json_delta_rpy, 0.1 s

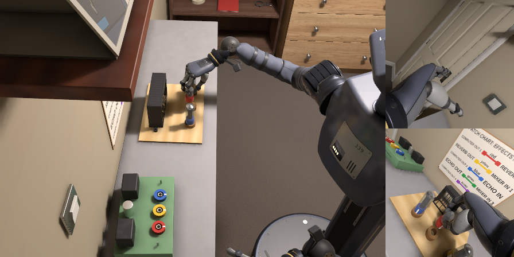R 372 -565 112, 38 4 -93, 92 10 38, 19, tips 15 28 124, 24 61 125, 6 63 125, -10 40 59, -21 39 53. L 574 201 315, 84 -54 -2, -53 -84 -13, 96, tips 15 12 123, 21 -106 124, 4 -106 125, -13 -107 122, -28 -104 102. Camera 760 470 1156, -24 -61 -75, -94 35 0

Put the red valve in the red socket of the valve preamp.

{"right": {"position": {"x": 15.5, "y": 11.4, "z": 9.6}, "rotation": {"roll": -0.1, "pitch": 0.0, "yaw": -1.1}, "grip": 0.04}}
